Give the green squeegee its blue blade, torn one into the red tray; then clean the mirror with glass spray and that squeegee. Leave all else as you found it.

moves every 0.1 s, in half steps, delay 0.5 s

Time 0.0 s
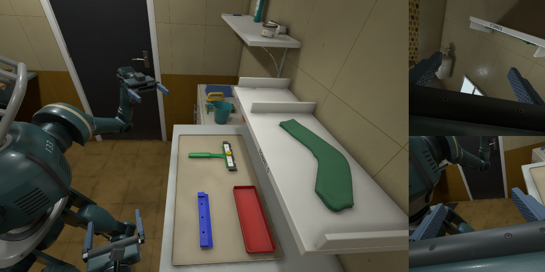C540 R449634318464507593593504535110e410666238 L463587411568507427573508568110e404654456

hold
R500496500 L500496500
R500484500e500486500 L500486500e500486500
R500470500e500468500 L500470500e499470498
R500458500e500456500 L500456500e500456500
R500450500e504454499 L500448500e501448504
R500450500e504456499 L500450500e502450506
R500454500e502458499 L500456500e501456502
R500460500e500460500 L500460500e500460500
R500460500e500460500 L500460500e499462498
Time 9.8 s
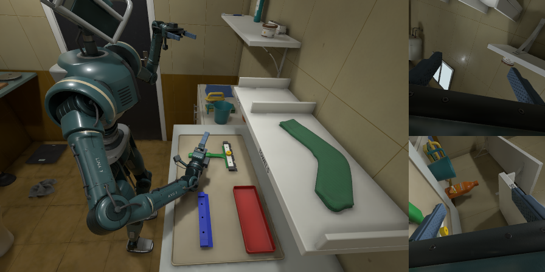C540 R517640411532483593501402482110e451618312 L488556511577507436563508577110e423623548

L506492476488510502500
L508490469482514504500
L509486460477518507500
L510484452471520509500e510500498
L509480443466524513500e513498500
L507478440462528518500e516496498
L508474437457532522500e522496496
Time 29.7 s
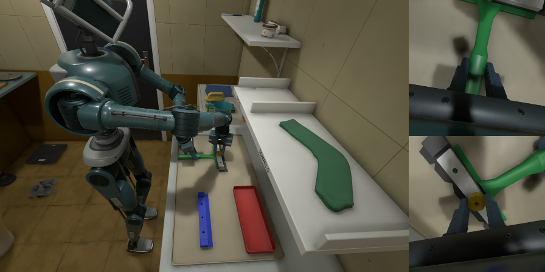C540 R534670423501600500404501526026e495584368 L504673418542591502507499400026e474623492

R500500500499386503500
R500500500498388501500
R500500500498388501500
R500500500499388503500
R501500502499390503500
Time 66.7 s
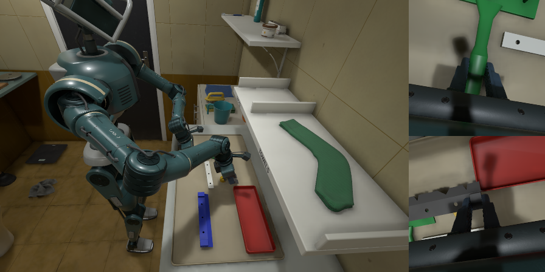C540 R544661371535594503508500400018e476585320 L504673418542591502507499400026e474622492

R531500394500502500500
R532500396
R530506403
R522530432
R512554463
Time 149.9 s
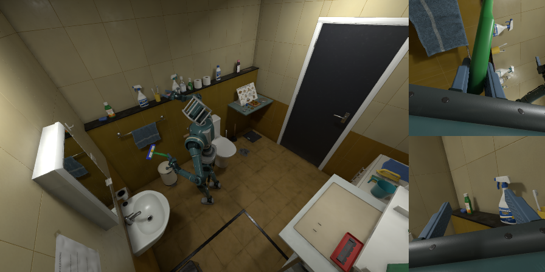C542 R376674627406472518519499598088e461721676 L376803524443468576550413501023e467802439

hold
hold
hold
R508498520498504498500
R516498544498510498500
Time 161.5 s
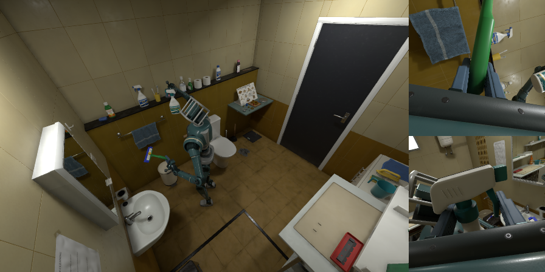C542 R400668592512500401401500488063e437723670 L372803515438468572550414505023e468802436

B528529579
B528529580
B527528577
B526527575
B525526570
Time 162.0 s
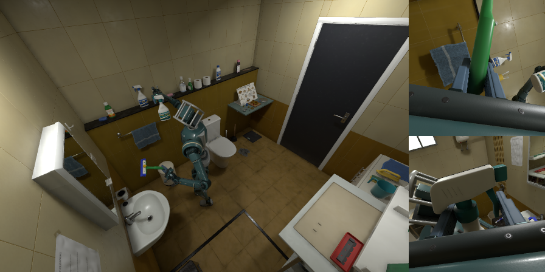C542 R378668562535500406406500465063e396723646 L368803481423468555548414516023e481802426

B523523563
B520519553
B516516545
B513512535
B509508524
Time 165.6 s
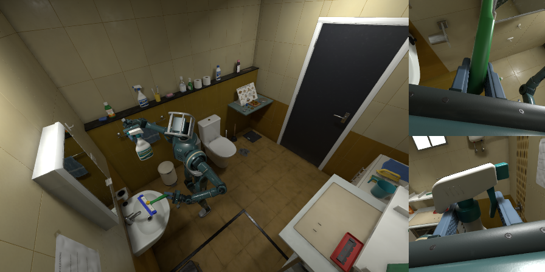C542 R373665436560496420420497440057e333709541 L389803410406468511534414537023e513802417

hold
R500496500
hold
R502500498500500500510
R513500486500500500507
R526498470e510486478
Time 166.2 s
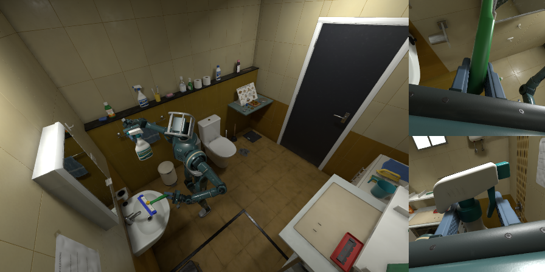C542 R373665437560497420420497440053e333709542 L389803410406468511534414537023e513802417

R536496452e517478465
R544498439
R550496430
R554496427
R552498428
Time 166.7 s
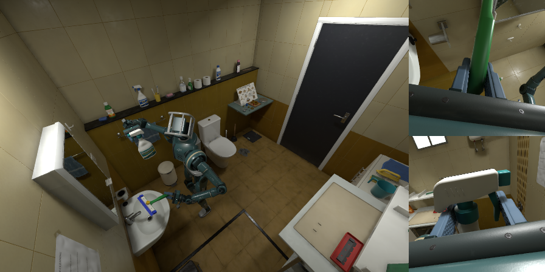C542 R374665435560497420420497440063e334709540 L388803411406468511534414537023e513802417

R547498436
R538498448
R529498463
R516496481
hold
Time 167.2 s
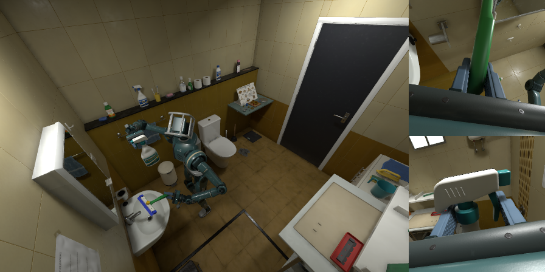C542 R386665417560497420420497440063e339704526 L389803410406468511534414537023e513802417

hold
R499496504500500500490
R500496502500500500490
R500496502500500498490
R502498502500500498490
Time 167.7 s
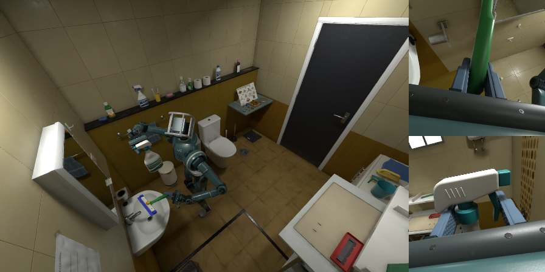C542 R394665405560497420420497440063e345701514 L389803410406468511534414537023e513802417

R502498502500500498490
R500498502500500500490
R500496502500500500490
hold
hold
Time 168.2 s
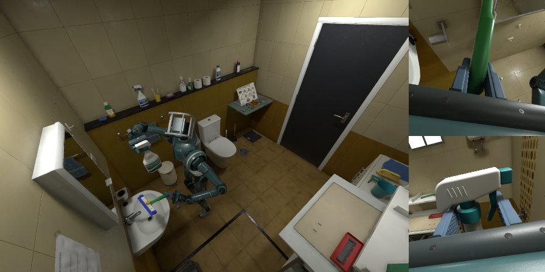C542 R394665406560497420420497440055e345701514 L389803410406468511534414537023e513802417

R502518502500500500510
R502542502500500500506
R502566502
R502580502
R500592500
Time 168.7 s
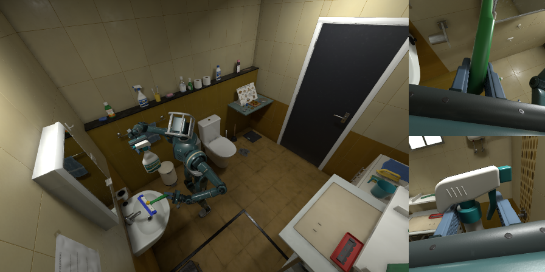C542 R394665406560497420420497440054e345702514 L389803410406468511534414537023e513802417

R500598502
R502598502
R502600502
R502598502500498498500
R502598502
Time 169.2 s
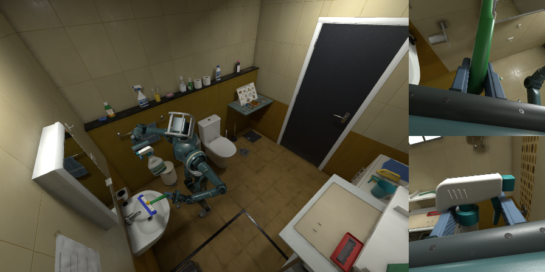C542 R394680406560497420420496440063e340708516 L389803410406468511534414537023e513802417

R502594502
R504588503
R502570502
R502552502
R502528502
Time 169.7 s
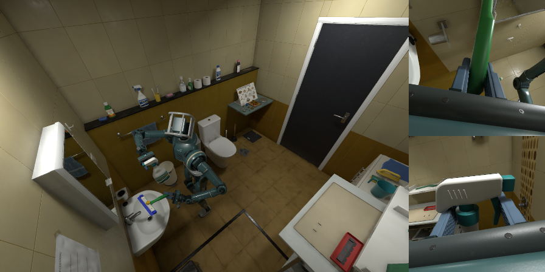C542 R394708405560496420420496440063e332724516 L389803410406468511534414537023e513802417

hold
hold
R500496500502500498490
R500498500500500498490
R500496502500500498490
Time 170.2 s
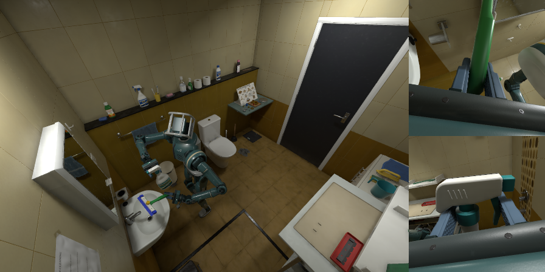C542 R394728405560496420420496440063e328739516 L389803410406468511534414537023e513802417

R502496502500500498490
R502496502500500498490
R502498500500500498490
R500496500502500500490
R500496500502500500490
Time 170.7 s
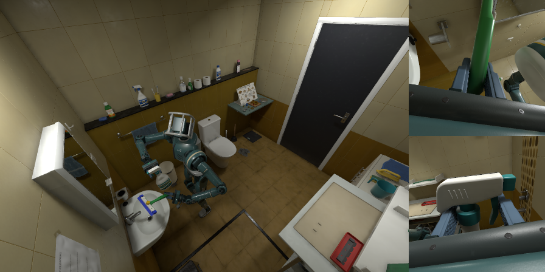C542 R394729405560496420420496440060e328740516 L389803410406468511534414537023e513802417

hold
hold
R502496502500500498490
R496496509500500498505
R485498524
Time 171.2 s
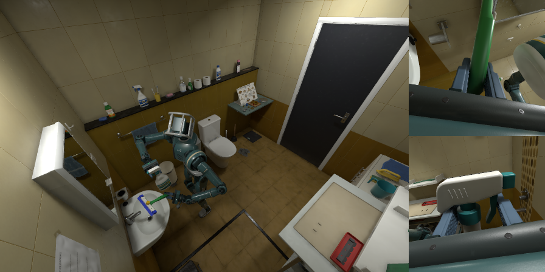C542 R394728405560497420420497440057e328740516 L389803410406468511534414537023e513802417

R470498541
R461498558e482508564
R453496568e484512574
R449494574e486518583
R449496576e490524586
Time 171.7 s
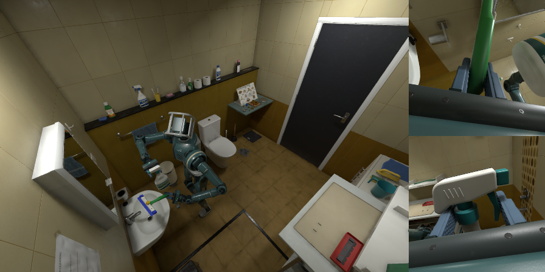C542 R393728407560497420420497440063e328740516 L389803410406468511534414537023e513802417

R452496572e497522579
R458498561
R469498547
R480496531
R491498515
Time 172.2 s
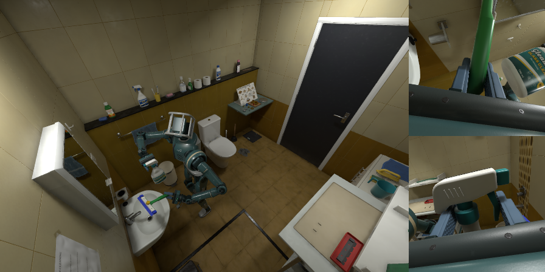C542 R381728423560497420420497440063e324744534 L389803410406468511534414537023e513802417

R499496504
hold
R502496500500500500490
R502496500500500500490
R500498500500500500490
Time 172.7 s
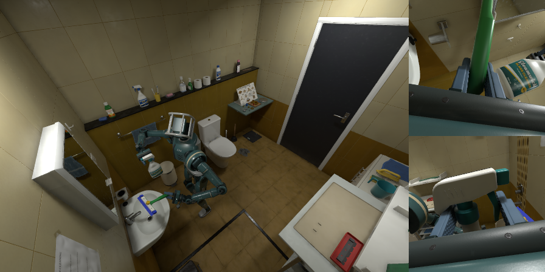C542 R372729436560497420420497440063e324748551 L389803410406468511534414537023e513803417

R502498500500500498490
R500496500500500500490
R502496500500500500490
R502498500500500500490
R502498502500500498490
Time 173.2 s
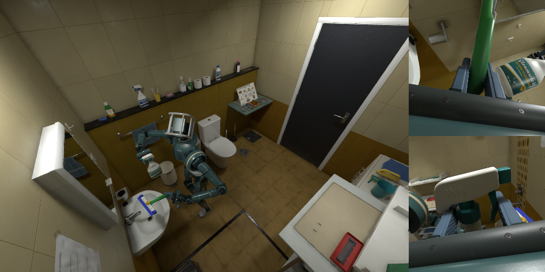C542 R372728436560497420420497440058e324749551 L389803410406468511534414537023e513803417

hold
R500496500500500500500
hold
hold
R499482514500498500510 L497476495497502504500
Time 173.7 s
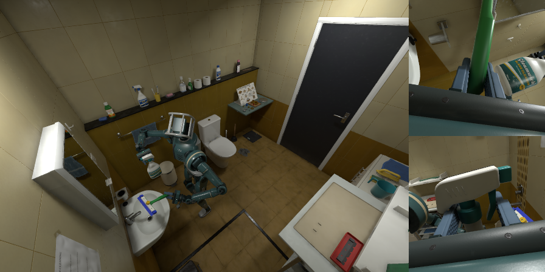C542 R373729436560497420420497440054e324749551 L389803410406468511534414537023e513803417

R497464528502496500506 L490452488495506505500
R495450540502494498500 L486428479493508507500
R488442543502496500500 L482414474492510509500
R490436545502494500500 L481402470492510509500
R491434547502494500500 L479398470492510509500
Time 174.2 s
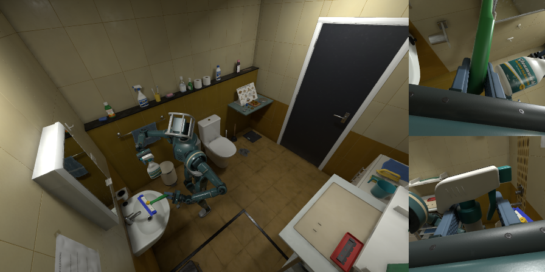C542 R372728436560496420420497440055e324749551 L389803410406468511534414537023e513803417

R491436547502494498500 L481396470492510511500
R491438545500494498500e508476524 L481398472494510511500
R490438545500494498500e508476522 L480396474494510509500
R491438545502494500500e507480518 L480396478495508507500
R491438545502494500500e507480516 L481394480495506507500
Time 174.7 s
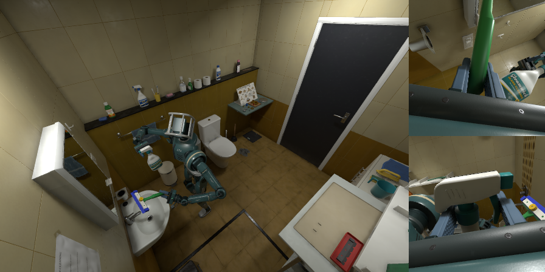C542 R370714447564498423423497436063e325744558 L384782404409464521542418539023e510796404

R491436545500492498500e508478514 L483392483495506507500
R491438547500492498500 L482392486497504506500
R491440545502494500500 L482394488497502506500
R491438545502494500500 L483394493
R491438545500494498500 L485394495499500504500
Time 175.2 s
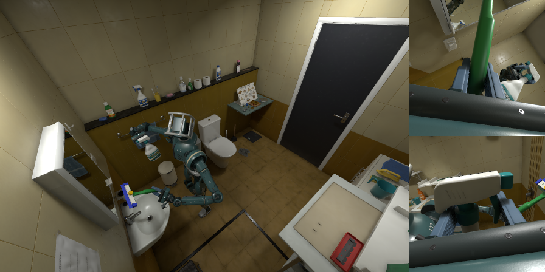C542 R368698460568499427427498432063e327738564 L379755397414459531551423538023e502784389

R492440543500494498500 L484392497
R492442541500494498500 L484388499499500504500
R494454531502496498500 L484390499
R496466522 L484390499501498504500
R500482512500498500500 L486390499
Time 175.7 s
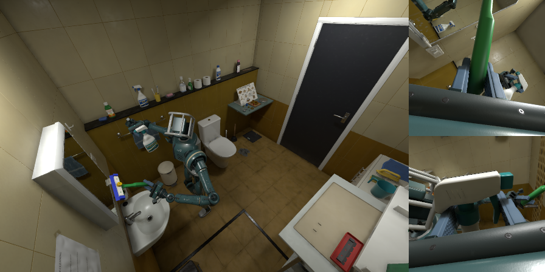C542 R366682473573500432432499427063e329732566 L374727394417458536554425539023e493772379

R501492504 L486388501499500504500
L486388501499500504500
L484388501
L484390501499500504500
R502498500502500498500 L486392501e471412511
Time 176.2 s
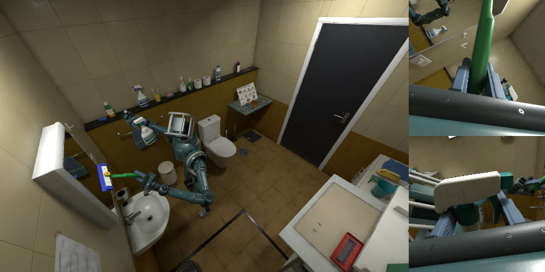C542 R364671481576500435435500424063e330727566 L368699395417458536554425538023e484757372

L484400499502500502500e476410518
L485412495e476424520
L487436493500500502500e479448516
R500496500 L491454492e483462513
L497478495
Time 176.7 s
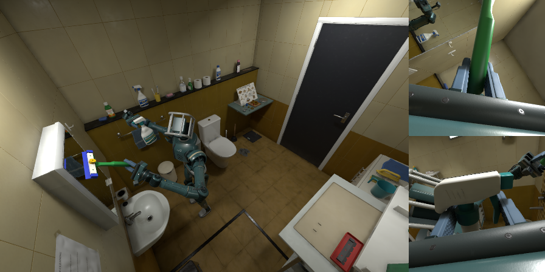C542 R364671481576500435435499424063e330727565 L363671395417458536555426539023e475737371

hold
L502498500500500502500
hold
hold
hold
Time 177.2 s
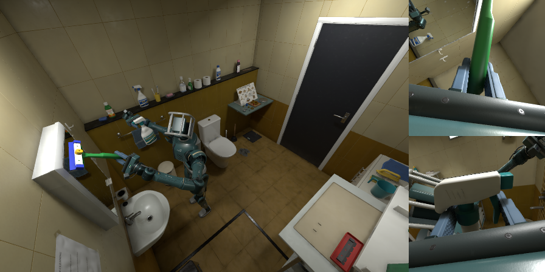C542 R364671481576500435435500424063e330727566 L359653393417458536554426539023e469719376

hold
R502500500
L502498500
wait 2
L487504506498500500500
L472508509e483488505
L468508506498500500500e481486505
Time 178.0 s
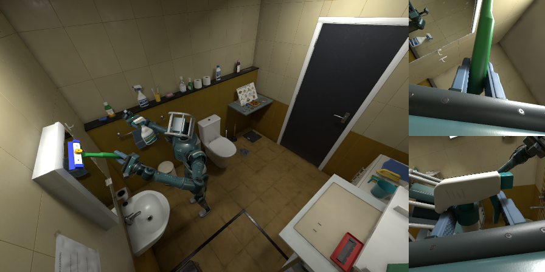C542 R364671481576500435435500424063e330727566 L359653393417458536555426539023e469718376

L478502500498500500500
L485502493
L489500492
L491500492
R498498500
hold
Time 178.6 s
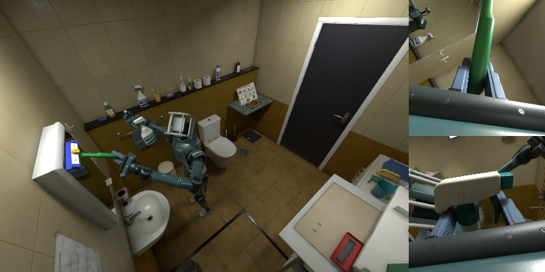C542 R364671481576500435435500424063e330727566 L354654394417458537554426539023e466716376

hold
L493500495
L489500492
L489510492
R496498499 L489530492
L491558492503498496500
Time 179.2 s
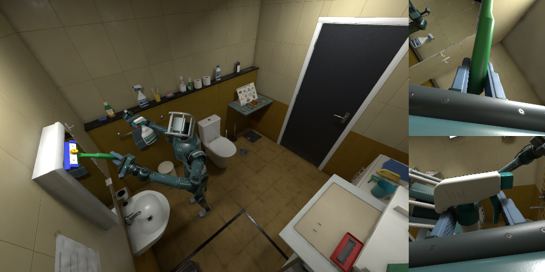C542 R364671482576500435435499424063e330727566 L353655394417458537555427540023e464716376

L494582491
L494596491
L491604492
L489606492503498493500
L491606492
L491606492504498491500
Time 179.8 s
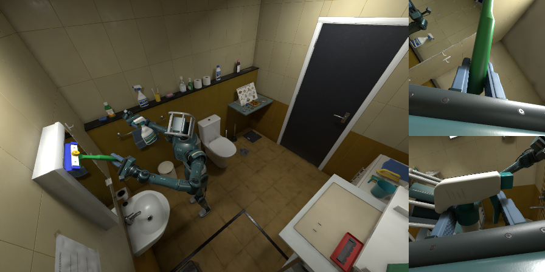C542 R364671482576500435435500424063e330727566 L352660393418457538556428541023e464721374

L491608492
L491608494504498491500
L491608494
L491606494504500491500
L491606492
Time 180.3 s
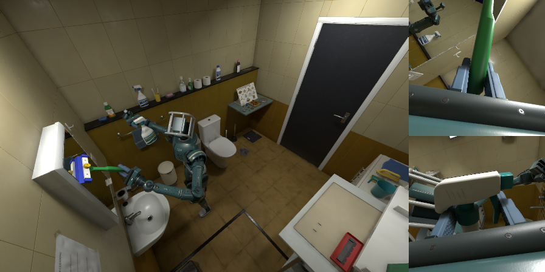C542 R364671482576500435435499424063e330727566 L352684392419456538557429541023e467739370

L491606494504500489500
L491608494
L493606495
L493608493
L491606492
